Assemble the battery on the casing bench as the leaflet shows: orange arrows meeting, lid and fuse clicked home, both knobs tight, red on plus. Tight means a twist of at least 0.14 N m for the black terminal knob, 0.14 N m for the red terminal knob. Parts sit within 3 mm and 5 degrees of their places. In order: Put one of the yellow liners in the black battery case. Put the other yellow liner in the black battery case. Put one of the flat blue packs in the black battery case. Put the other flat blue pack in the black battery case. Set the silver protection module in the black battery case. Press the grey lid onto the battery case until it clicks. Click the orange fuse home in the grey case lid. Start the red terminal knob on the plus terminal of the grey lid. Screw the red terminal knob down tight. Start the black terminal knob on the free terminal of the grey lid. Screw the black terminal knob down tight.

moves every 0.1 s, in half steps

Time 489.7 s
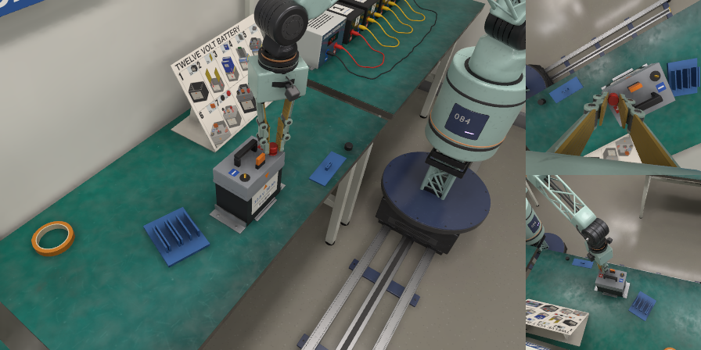C546 R512684455500600500403501477027e603549510

R500498500500582502500
R500498500500584500500
R500498500500584500500
R500498500500584500500
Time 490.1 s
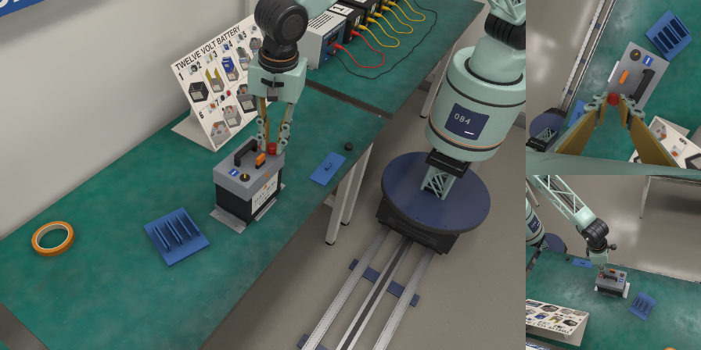C546 R512684455500600500407500538027e603548510

R500498500500584500500
R500498500500584500500
R500498500500582500500
R500498500500582500500
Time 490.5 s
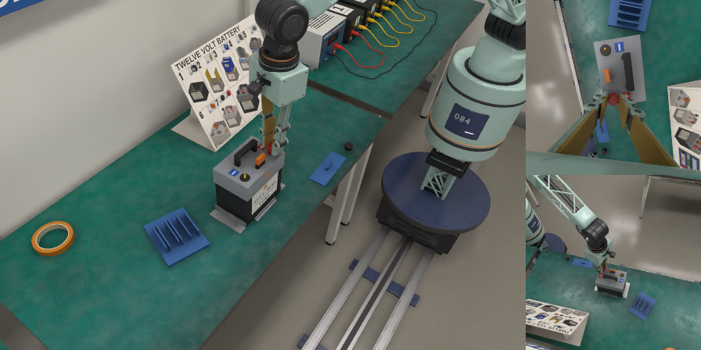C546 R512684455500600500446500584027e603548510

R498498500500584500500
R500498500500584500500
R500498500500584500500
R500498500500584500500
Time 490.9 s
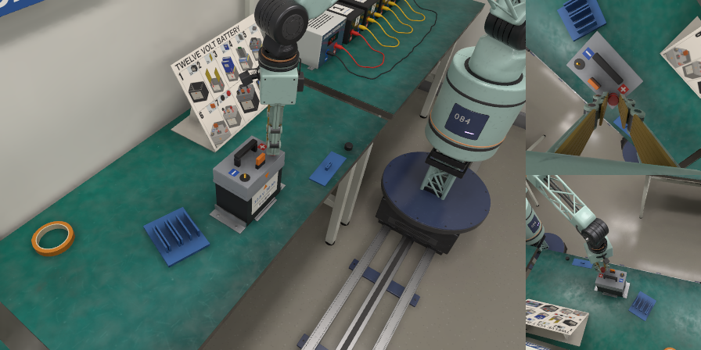C546 R512684455500600500505500600027e603548510

R500498500500584500500
R500498500500582500500
R500498500500582500500
R500498500500584500500
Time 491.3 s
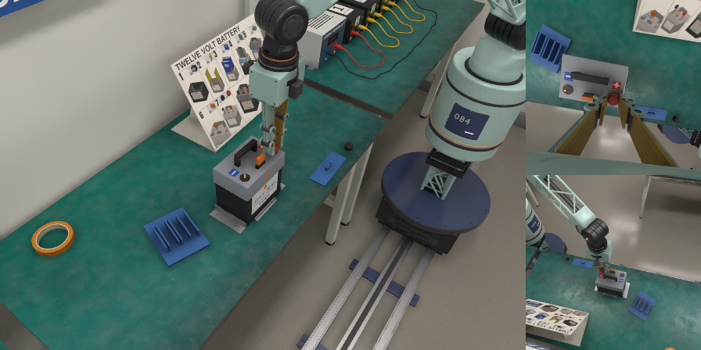C546 R512684455500600500562500579027e603548510

R500498500500584500500
R500498500500584500500
R500498500500584500500
R500498500500584500500
